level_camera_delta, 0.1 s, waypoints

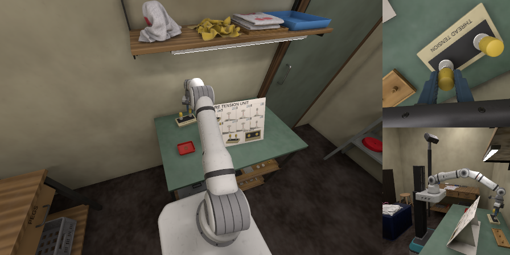R -8 713 818, 0 100 0, -99 0 14, 24. Base. Head -18 48. Camera 809, 0 74 67, 100 0 0

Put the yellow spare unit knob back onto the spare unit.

R500501500500500500476 B500500500 E504499
